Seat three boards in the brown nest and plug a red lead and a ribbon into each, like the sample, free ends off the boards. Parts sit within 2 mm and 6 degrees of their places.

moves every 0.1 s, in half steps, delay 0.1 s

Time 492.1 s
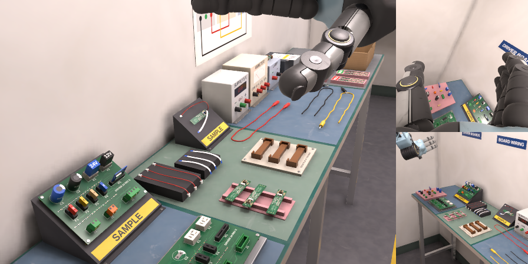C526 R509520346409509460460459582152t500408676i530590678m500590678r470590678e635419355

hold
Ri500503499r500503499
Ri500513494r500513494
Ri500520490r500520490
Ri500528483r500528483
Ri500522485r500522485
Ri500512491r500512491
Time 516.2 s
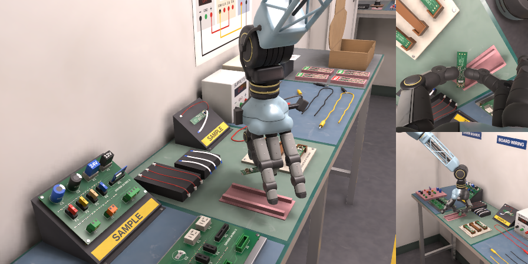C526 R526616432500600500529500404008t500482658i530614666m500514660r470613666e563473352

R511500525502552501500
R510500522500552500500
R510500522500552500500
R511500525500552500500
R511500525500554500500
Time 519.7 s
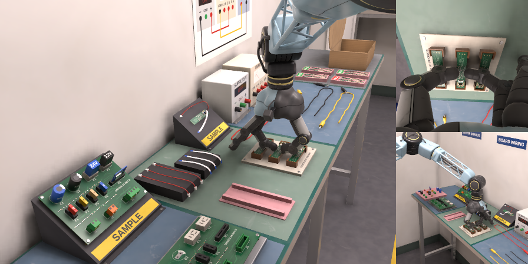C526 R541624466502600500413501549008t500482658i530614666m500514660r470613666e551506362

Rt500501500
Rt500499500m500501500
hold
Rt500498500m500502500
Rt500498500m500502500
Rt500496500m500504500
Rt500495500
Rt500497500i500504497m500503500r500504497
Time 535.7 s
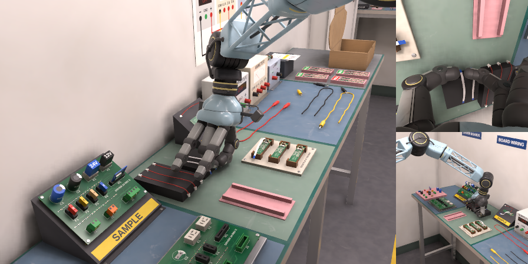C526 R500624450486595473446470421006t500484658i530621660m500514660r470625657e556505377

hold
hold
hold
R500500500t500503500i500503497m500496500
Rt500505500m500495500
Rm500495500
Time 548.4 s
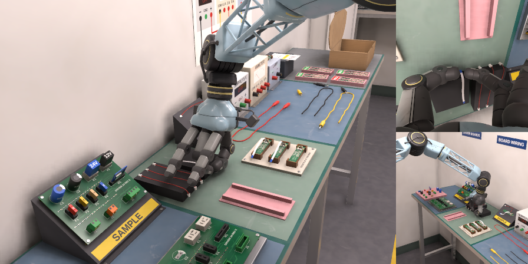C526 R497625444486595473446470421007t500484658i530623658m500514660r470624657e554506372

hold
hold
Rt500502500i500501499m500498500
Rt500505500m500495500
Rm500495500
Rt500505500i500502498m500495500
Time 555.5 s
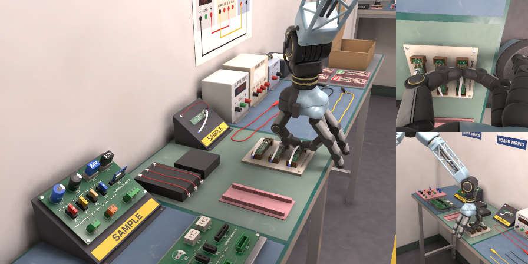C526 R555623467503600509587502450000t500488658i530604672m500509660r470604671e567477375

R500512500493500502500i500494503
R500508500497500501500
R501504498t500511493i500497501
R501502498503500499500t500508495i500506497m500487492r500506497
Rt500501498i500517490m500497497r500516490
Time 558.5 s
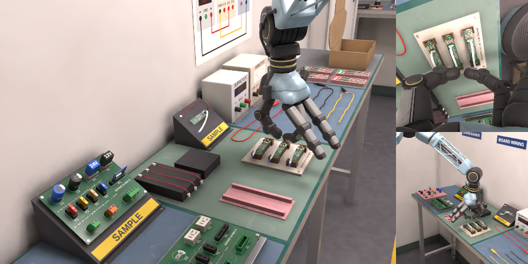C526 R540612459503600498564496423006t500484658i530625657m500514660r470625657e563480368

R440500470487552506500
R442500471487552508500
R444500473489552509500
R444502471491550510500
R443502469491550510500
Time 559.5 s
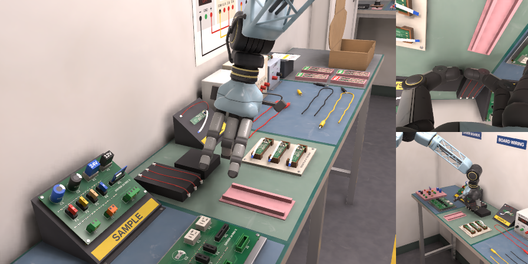C526 R506613442478597487473481406006t500484658i530625657m500514660r470625657e558485361

R443514469499536510500
R463522479500522506500
R484516493501510504500
hold
hold
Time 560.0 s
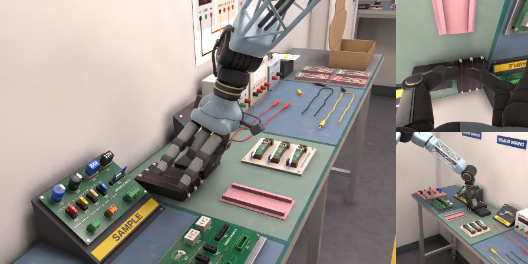C526 R493616436468595493448477418006t500484658i530625657m500514660r470625657e556487353

hold
R499516496
R499530491
R498536493
R499530497
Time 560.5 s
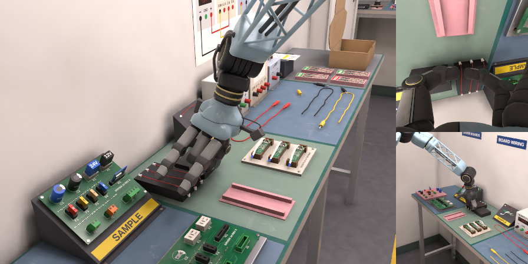C526 R492620435467594493448476418006t500484658i530625657m500514660r470625657e555489354

R498524499
R497516501
hold
hold
R500500500
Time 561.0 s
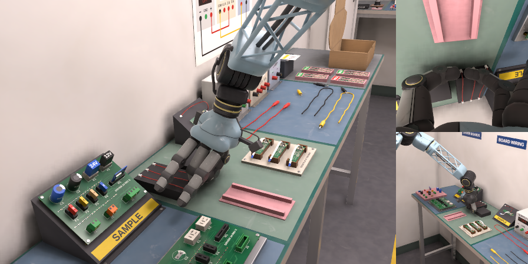C526 R492625435468594493448476418006t500484658i530625657m500514660r470625657e554492355

hold
Rt500502500m500498500
Rt500505500m500495500
hold
Rt500504500m500495500
Rt500499500m500499500
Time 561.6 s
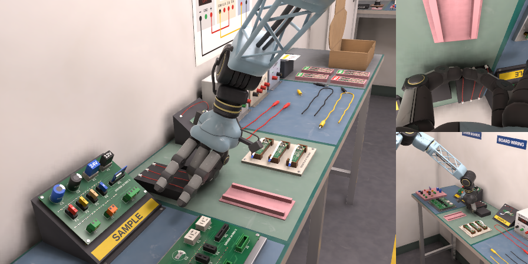C526 R492625435467594493448476418000t500488658i530625657m500510660r470625657e554492355

Rt500502498i500496503m500496497r500496503
Ri500493506m500495497r500493506
Ri500493506r500493506
Ri500492506r500492506
R500498500t500504498i500492506m500494497r500492506
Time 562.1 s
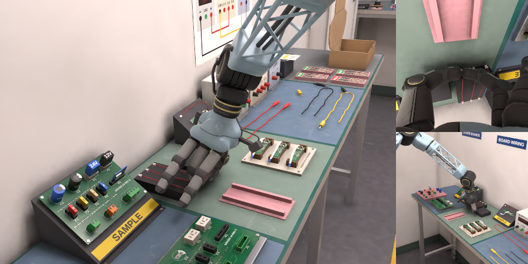C526 R492625435467594493448476418000t500488658i530618662m500510660r470618662e554492355

R500488500t500506497i500492505m500490495r500492506
R502474501t500509495i500492505m500486492r500492505
R503454499i500492505r500492505
R502436501500494500500i500492505r500492505
R511426510501478496500i500492505r500492505
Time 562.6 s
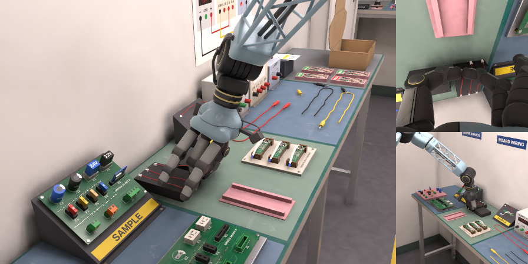C526 R492620435467594493448476418000t500488658i530607670m500509660r470607670e555489353

R522426524502460494500i500492504r500493504
R536452539502452494500
R546480553504450495500
R547498555504450495500i500497501r500498501
R546500553503450497500
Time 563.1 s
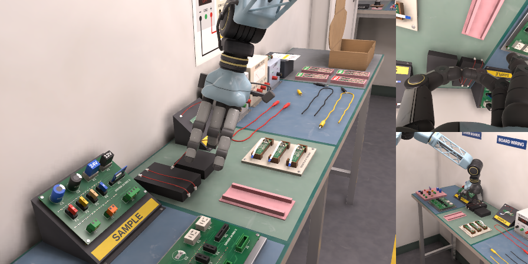C526 R501605443476596485484481403000t500488658i530597675m500509660r470598675e560482361

R545500548505450497500
R543500548505450497500
R541500547505450497500
R541500547507450498500
R544500546507450498500
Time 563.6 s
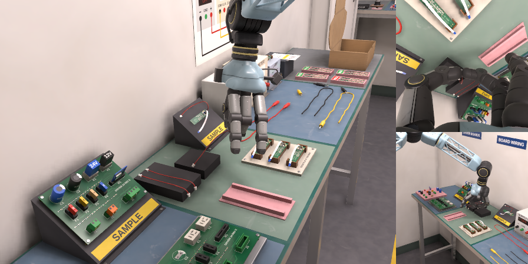C526 R513605457486597481531486406000t500488658i530595676m500509660r470597676e563485374

R544500546506450500500
R545500550506450500500
R548500553506452500500
R552500555506452502500
R554504555506452502500
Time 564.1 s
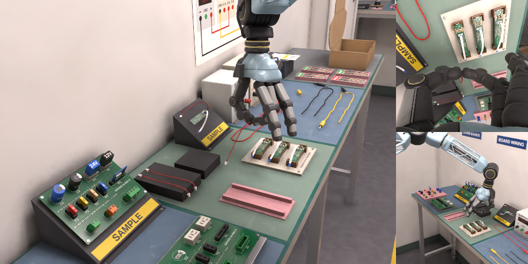C526 R526605470495598482571491430000t500488658i530595676m500509660r470597676e566487384

R548528552504462501500
R536552539504474501500
R517556520
R505542504502496501500
R501522498
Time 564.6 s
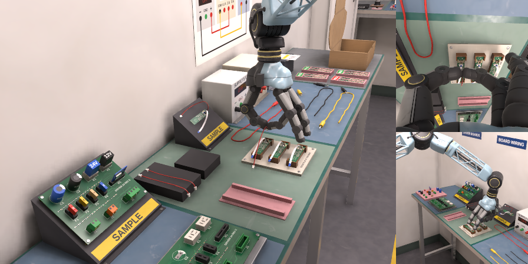C526 R536615480498599484587493450000t500488658i530595676m500509660r470597676e569492394

hold
R500500500
hold
hold
hold
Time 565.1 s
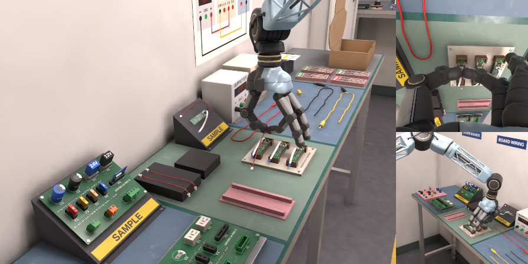C526 R536617480498599484587494451000t500488658i530595676m500509660r470597676e569493394

R499508502500502500500
R499516502
R499516502
R499510502
R500506500
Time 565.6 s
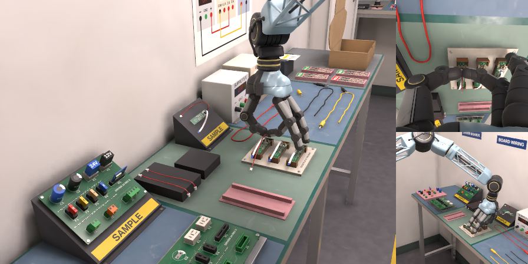C526 R535620480498599484586494450000t500488658i530595676m500509660r470597676e568495395

R500506500
R500504500e504498506
R500502500
hold
R500502500
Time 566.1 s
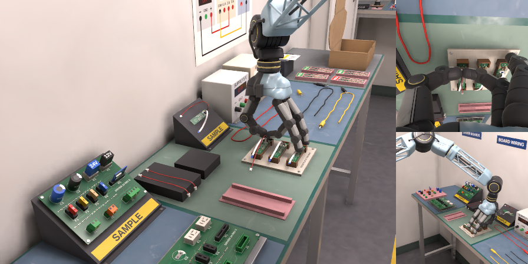C526 R535621480498599484586494450000t500488658i530595676m500509660r470597676e569496396

hold
hold
hold
hold
hold
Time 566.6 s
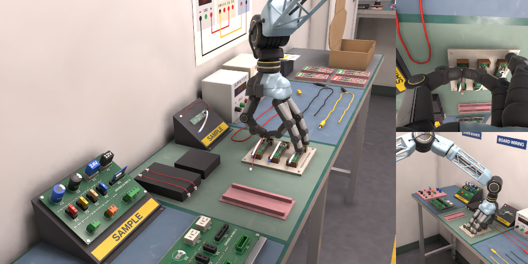C526 R535621480498599484586494450000t500488658i530595676m500509660r470597676e569496396

hold
hold
hold
hold
R503502499
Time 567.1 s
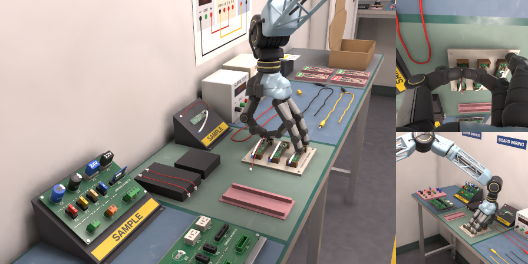C526 R535621480498599484586494450000t500488658i530595676m500509660r470597676e569496396

hold
R503502499
R503502497
hold
R503502497
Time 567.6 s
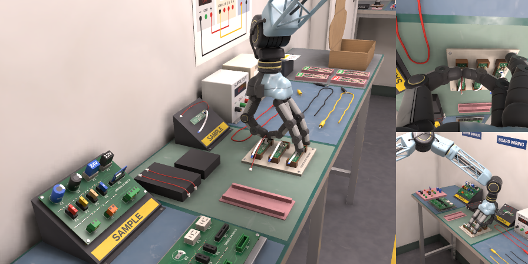C526 R536621480498599485586494450000t500488658i530595676m500509660r470597676e569495396

R503502499
hold
R501502498497500501500
R501502498495500503500
R500502500
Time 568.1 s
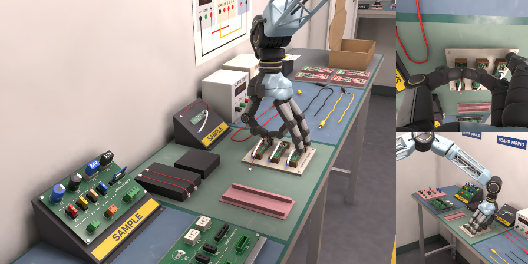C526 R536621479497599483586494450000t500488658i530595676m500509660r470597676e569495396

R497502501497500501500
R496500499495500503500
R498500499495500503500
R500502500494500504500
R499502502494500504500
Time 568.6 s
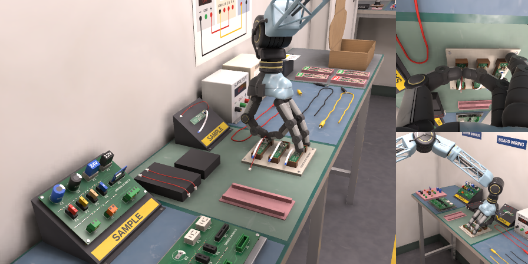C526 R536622480496598480586494450000t500488658i530595676m500509660r470597676e570496399

R499502502495500503500
hold
hold
hold
hold
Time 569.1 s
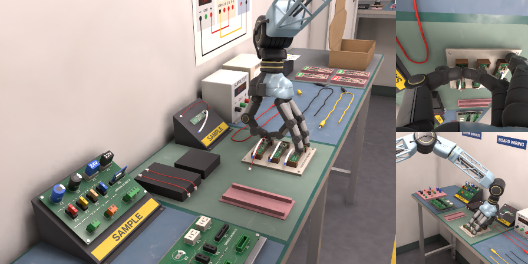C526 R536622480494597477587494450000t500488658i530595676m500509660r470597676e572497401

hold
hold
hold
hold
hold
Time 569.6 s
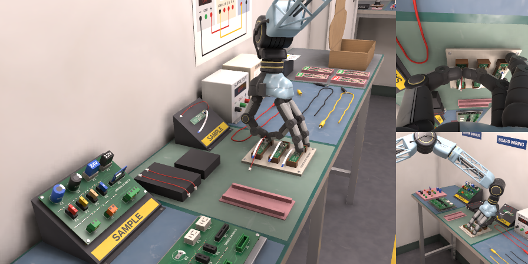C526 R536622480494597477587494450000t500488658i530595676m500509660r470597676e572497401

R500500500495498503500t500507496m500488494r500499500
R499502502490498505500t500506496m500490494
R499504502492500504500t500504497i500507497m500493496r500507496
R500502500t500500499i500517491m500499498r500517490
Rt500497500i500522487m500503500r500523485
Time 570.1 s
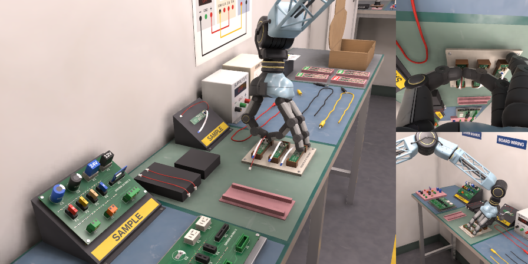C526 R536622480492596472587494451000t500488658i530596675m500509660r470598675e573498404

Rt500496500m500504500r500522485
Rt500496500i500515488m500504500r500513490
Rr500507494
Rt500499500m500501500
R500500500503500499500r500501499
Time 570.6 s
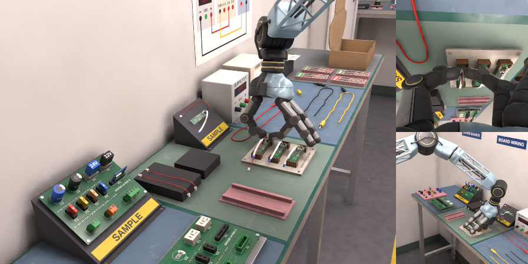C526 R536622480491596472587494451006t500484658i530623658m500514660r470624657e573498404

R499496497511500493500
R497494495519498485500
R496492492523498482500
R497494495523498482500
R499496497514500488500
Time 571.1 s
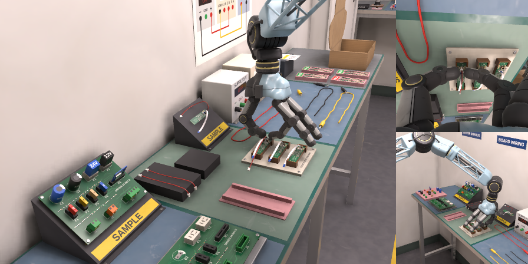C526 R535621479502599485587491451007t500484658i530624657m500514660r470625657e568497396

R501500498506500496500
hold
R500500500t500502500m500498500
Rt500505500m500495500
Rt500505500
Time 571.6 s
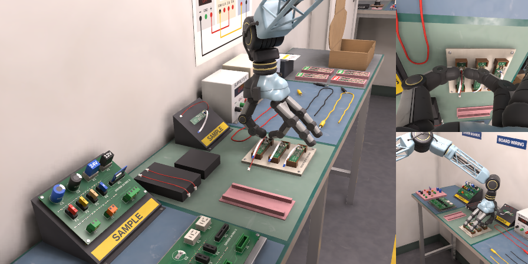C526 R536621479505599490586491451005t500485658i530624657m500513660r470625657e565497391

Rt500505500m500495500
Rt500499500m500499500
R500504500t500501499i500498502m500496498r500497503
R500508500t500502498i500496504m500495497r500494505
R500512500i500494505m500496498r500493506
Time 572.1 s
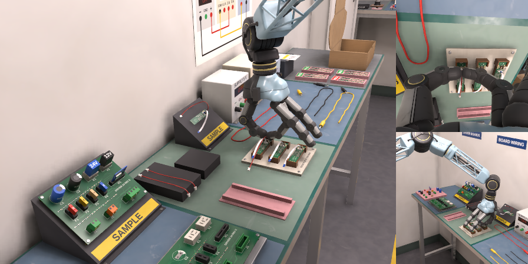C526 R535622479505599490587491451000t500488658i530624657m500508660r470623658e565497391

R500516500i500492506r500492506
R501520498i500492506r500492506
R501524498i500493505r500492506
R501528498i500494504r500492505
R501530498i500494504r500493504
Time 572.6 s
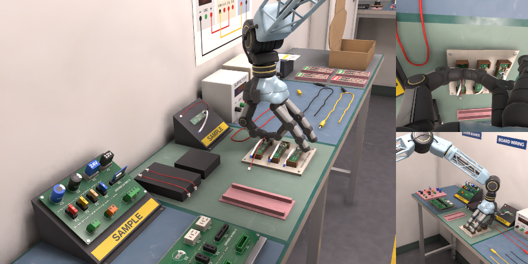C526 R535623480505599490587491451000t500490655i530613666m500508657r470612667e565498391

Ri500494504r500495503
R503526499
R503514497
R503504497
R501498498i500498501
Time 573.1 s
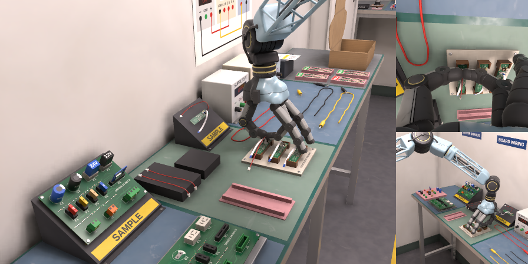C526 R535623480505599490587491451000t500489655i530607670m500508657r470606671e565498391

R501496498i500499501
Rt500500501i500504498m500499500r500505497
Rt500498501i500512492m500503501r500513491
Rt500496501i500516489m500505501r500516489
Ri500514489m500505501r500514489
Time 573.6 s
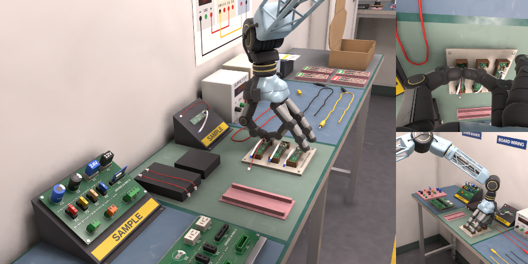C526 R536622479505599490587491451000t500488657i530613666m500509660r470613666e565497391

Rt500496501
hold
Rr500505496
R500498500r500505496
R500490500
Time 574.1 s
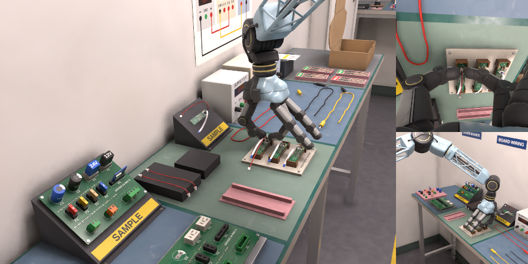C526 R535622479505599490587491451006t500484658i530624657m500513661r470621660e565497391

R500482500r500502498
R500486500
hold
hold
R502500501
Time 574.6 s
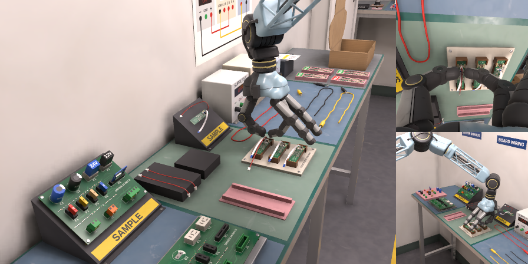C526 R535620479505599490587491451006t500484658i530624657m500513661r470624657e565496390

hold
hold
R497480497
R489460488500506500500
R471460467498522499500
R452476448494540498500
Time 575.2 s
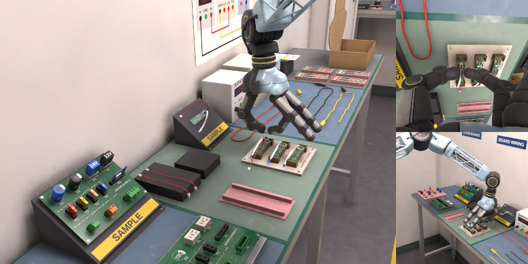C526 R535617479505599490586491450006t500484658i530624657m500513661r470625657e565493389

R444490440492548499500
R449498443491552501500
R454500447493552502500
R457500452493552502500
R457500450492550504500
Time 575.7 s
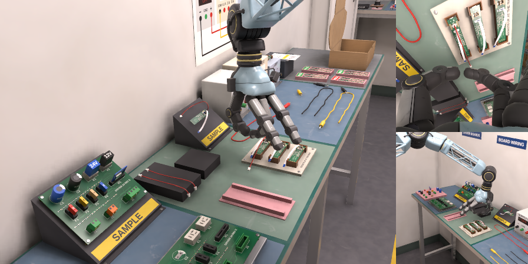C526 R521612464499599483556487418006t500484658i530624657m500513661r470625657e562493380

R460500453492550504500
R459500453494552504500
R459500453494552506500
R459498451494550506500
R459498453496550507500e498476460
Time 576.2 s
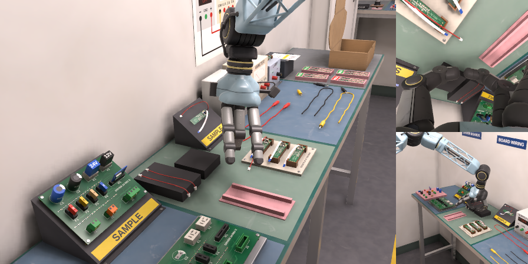C526 R509612451486597481510482402006t500484658i530624657m500513661r470625657e559490371

R458500448496550507500
R455500443496550507500
R450502442498550508500
R448506441498548506500
R460518453499536504500
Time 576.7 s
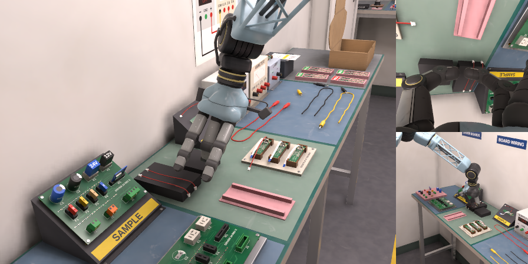C526 R495612436472595487465478409006t500484658i530624657m500513661r470625657e557485357

R476526471501522504500
R489518488501510503500
hold
hold
R500500500
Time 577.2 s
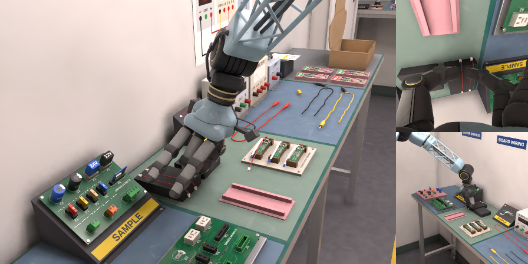C526 R489616430468595493448477418006t500484658i530624657m500513661r470625657e556487349

R500504500
R499516496
R499528491
R498534493
R499532497
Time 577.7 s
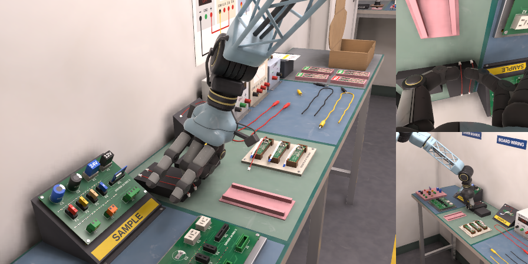C526 R489620428468594493448476418006t500484658i530624657m500513661r470625657e555488349

R497524501
R497514501
R500506500
R500502500
hold
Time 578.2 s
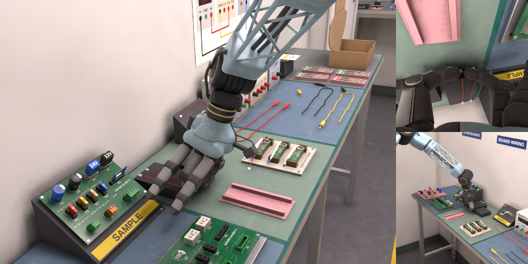C526 R488625428468594493448477418006t500484658i530624657m500513661r470625657e553492350

R500500500
Rt500502500m500498500
Rt500505500m500494500
hold
Rt500505500m500495500
Rt500500499m500498499
Rt500502498i500497503m500495497r500496503
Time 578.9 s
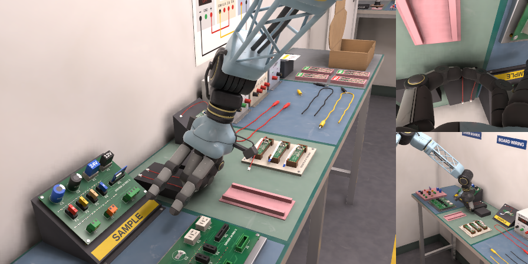C526 R488625428468594493448477418000t500487658i530624657m500509661r470625657e553492350

Rt500503498i500493506m500494497r500493506
Ri500493506r500493506
Ri500492506r500492506
R500498500t500504498i500492506m500493496r500492506
R500488500t500506496i500492506m500489493r500493505
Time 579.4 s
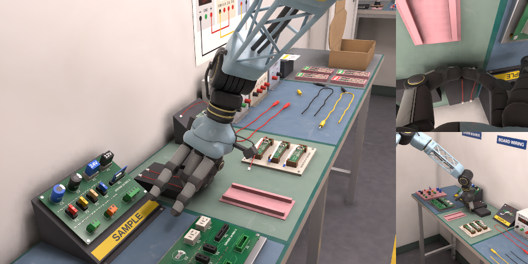C526 R488625428468594493448477418000t500487658i530617663m500509661r470617663e553492350

R502474501t500507496i500492505r500492505
R503452499500498500500i500493504m500488493r500493504
R504434501500494500500t500508495i500494503m500487492r500493504
R517424512501480498500i500493504m500486492r500492504
R531426527504462495500t500509494i500492504m500486491r500492504
